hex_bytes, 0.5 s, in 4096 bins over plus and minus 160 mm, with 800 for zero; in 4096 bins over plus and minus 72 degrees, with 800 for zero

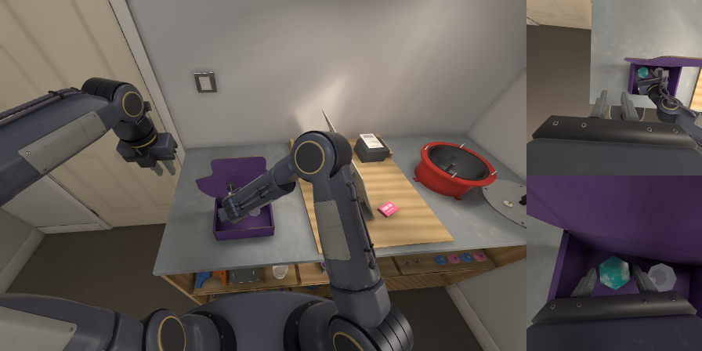R -118 695 418, -17 88 44, 94 0 35, 66. L -267 390 369, -1 99 17, 100 0 8, 24. Base. Head -4 48. Camera 717, 0 74 67, 100 0 0

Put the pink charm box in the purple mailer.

9217F85E0800800800656800800800800800800C83800800800800800
